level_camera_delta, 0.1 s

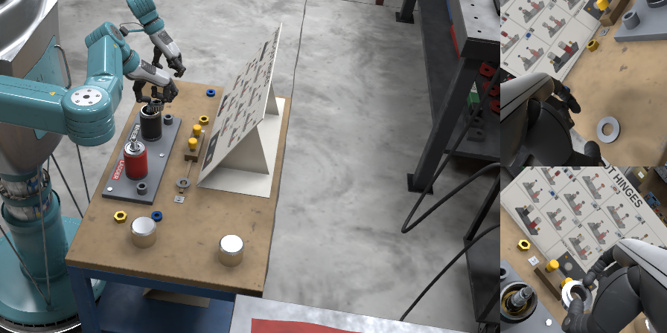R -163 954 1161, 2 100 0, 100 -2 7, 14, tips 18 26 107, 17 65 108, 6 45 63. L -167 1090 1474, 1 100 -1, -85 1 53, 29, tips 16 -17 107, 16 -77 107, 6 -44 74. Base. Camera 1123, 6 71 71, 100 -8 0

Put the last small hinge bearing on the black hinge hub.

R480493537500500500486t500509496i502489495m500500500 L500500500500500500499t500500500i500500500m500500499 B500500500
